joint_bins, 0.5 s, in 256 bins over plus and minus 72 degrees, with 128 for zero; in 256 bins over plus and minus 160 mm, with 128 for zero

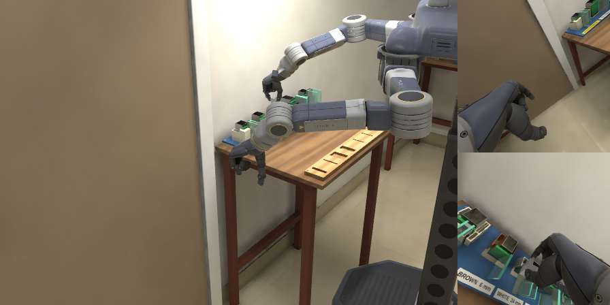R joints 19 84 -98 76 47 -78 74, 606 -104 139, -3 -17 -98, 98 -21 0, 14, tips 15 26 124, 15 66 125, 6 45 63, -10 43 56, -22 41 51. L joints 103 89 -96 83 115 -55 -45, 390 539 180, 0 0 -100, -96 26 0, 43, tips 15 -7 125, 15 -86 125, 6 -43 74, -10 -40 66, -21 -39 59. Torso joints 643. Base. Camera -155 1599 880, 44 -77 -46, -88 -48 -3

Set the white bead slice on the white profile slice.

127 124 125 125 124 130 126 1 128 128 128 128 128 128 128 128 128 128 128 128 128 128 128 128 128 128 128 128 128 128 115 128 128 128 128 128 128 128 128 128 128 128 128 128 128 128 128 128 128 128
